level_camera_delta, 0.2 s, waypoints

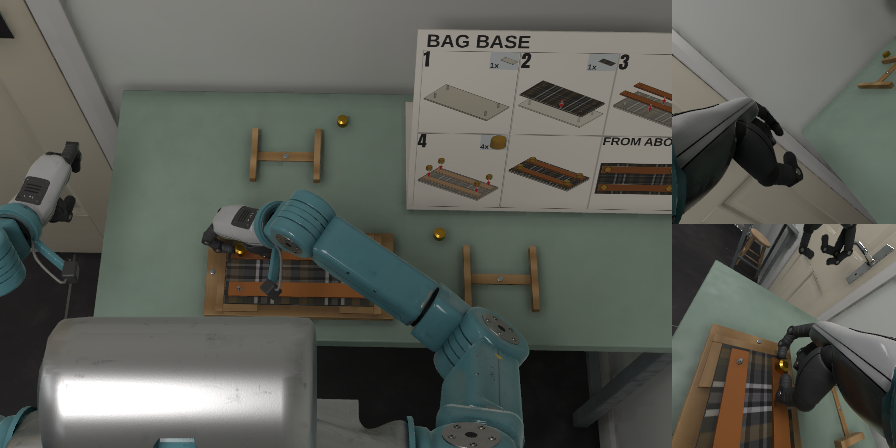R -147 1288 503, 0 100 0, -86 0 52, 7, tips 9 32 106, 28 62 108, 7 45 69. L -382 1192 567, 8 91 41, -18 42 -89, 19, tips 17 -23 106, 17 -70 108, 6 -43 74. Base. Camera 1310, -1 92 39, 100 1 0

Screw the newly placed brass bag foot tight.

R500500500500500500493t502508499i497492498m500500499 L500500500500500500501t500500500i500500499m500500500 B500500500
